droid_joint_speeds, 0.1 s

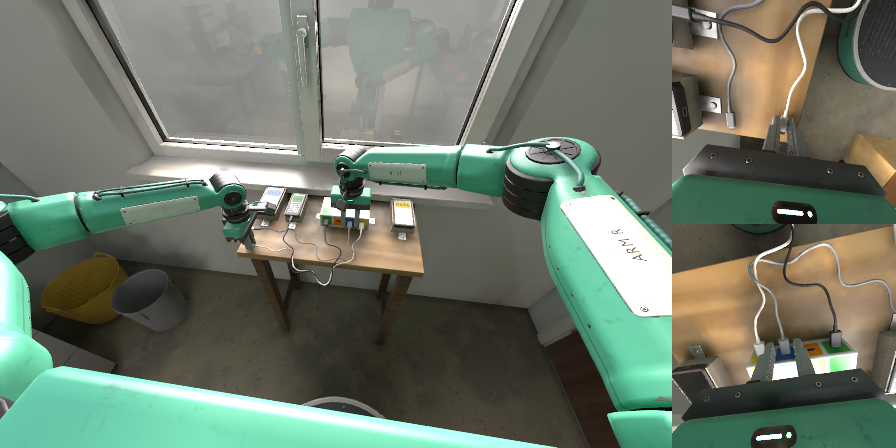R joints 94 5 -111 69 -79 73 -119, 661 37 792, 0 -1 -100, 0 100 -1, 27. L joints 80 58 -96 104 81 -77 137, 561 330 758, 1 0 -100, -100 0 -1, 11. Torso joints 534. Base. Head 7 46. Camera 136 13 1325, 69 9 -72, 13 -99 0

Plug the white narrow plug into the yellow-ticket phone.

[0.31, 0.44, -0.10, 0.68, 0.09, -0.05, 0.16, 0.43, 0.18, -0.30, 0.07, 0.06, 0.10, -0.26, -0.25, 1.00, -0.002, 0.000, 0.000, 0.00, 0.00, 0.00]
